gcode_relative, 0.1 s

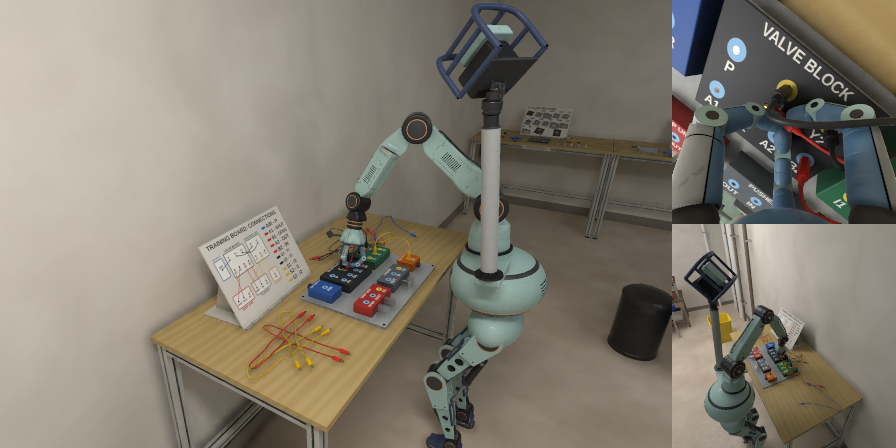R 415 250 876, -3 34 -94, 7 -94 -34, 7, tips 0 -9 129, 11 5 132, -12 6 132. Base. Camera -302 1486 1661, 49 -78 -39, -85 -53 0

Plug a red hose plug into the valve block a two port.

G91 G1 X0.0 Y0.0 Z8.2 A0.0 B0.0 C0.0 S0.0
